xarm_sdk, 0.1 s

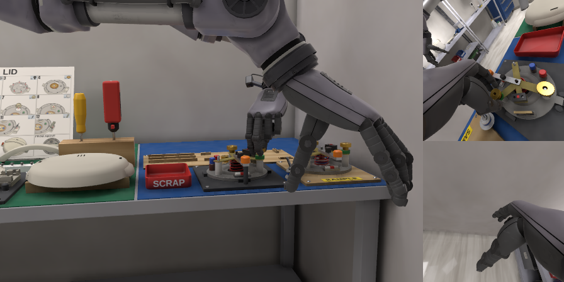R 622 -8 113, 0 0 -100, 100 0 0, 96, tips 15 -12 123, 26 105 124, 5 106 125, -16 106 122, -40 102 103. L 434 450 66, 0 0 -100, 17 99 0, 30, tips 15 -24 124, 22 -69 126, 5 -69 126, -11 -40 66, -27 -37 59. Base. Camera 627 -523 253, -30 94 -17, 95 30 -1
right.set_servo_cartesian([622.4, -8.3, 113.0, 180.0, 0.0, 90.0])
right.set_gripper_position(850)
right.move_thumb(15.0, -12.0, 123.1)
right.move_index(25.9, 105.4, 124.4)
right.move_middle(5.0, 106.3, 125.3)
right.move_ring(-16.1, 106.2, 121.7)
right.move_little(-39.7, 102.0, 103.2)
left.set_servo_cartesian([433.6, 450.2, 66.2, 179.8, -0.1, 170.3])
left.set_gripper_position(265)
left.move_thumb(14.9, -24.5, 124.5)
left.move_index(22.5, -69.4, 125.7)
left.move_middle(5.0, -69.4, 125.7)
left.move_ring(-11.3, -40.0, 66.0)
left.move_little(-27.0, -37.4, 59.1)
base.move(0.0, 0.0, 0.0)

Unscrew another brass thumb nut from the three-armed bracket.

left.set_servo_cartesian([433.8, 450.2, 66.4, 179.8, -0.1, 170.3])
left.set_gripper_position(235)
left.move_thumb(14.9, -26.5, 124.5)
left.move_index(22.5, -66.4, 125.7)
left.move_middle(5.0, -66.4, 125.7)
left.move_ring(-11.3, -40.1, 66.1)
left.move_little(-27.3, -37.3, 59.2)
base.move(-0.1, 0.0, 0.0)
